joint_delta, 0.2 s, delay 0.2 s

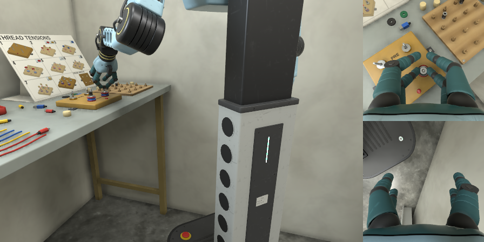R joints -12 6 -15 27 -48 -2 89, 134 -260 528, 22 -1 -98, 88 -42 20, 112, tips 19 -66 131, 19 66 131, -19 66 131, -19 -66 131. L joints -38 19 17 128 18 -53 100, 378 371 918, 64 10 -76, 16 -99 0, 9, tips 19 13 131, 19 -13 131, -19 -13 131, -19 13 132. Torso joints 829. Base. Camera -653 503 1076, 86 -40 -31, -42 -91 -1

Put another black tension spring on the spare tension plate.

R500500501500500500500500t500500500i500500500m500500500r500500500 L502496494487495511497501t500500500i500500500m500507498r500493497 B500500500
